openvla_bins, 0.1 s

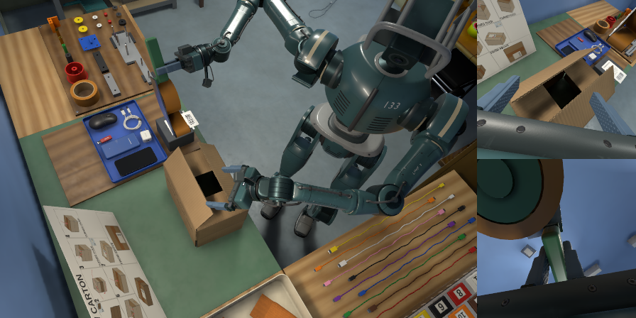R -238 -267 1078, -87 38 -31, 46 39 -80, 22. L -58 81 1050, -80 1 60, 35 -80 48, 110. Base. Camera 1268, 11 -48 -87

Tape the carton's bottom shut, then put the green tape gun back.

128 128 128 128 128 128 1 128 128 128 128 128 128 255 129 131 127
